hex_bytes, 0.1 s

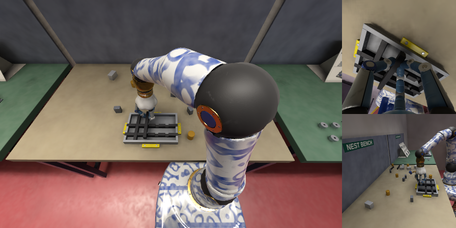R -109 506 342, -6 100 -5, 100 6 0, 8, tips 0 -17 146, 6 8 142, -5 8 142. Base. Head 0 55. Camera 1416, 0 82 57, 100 0 0

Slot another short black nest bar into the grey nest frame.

80180180F800800800FFF800800800800800800800800800800800800800800
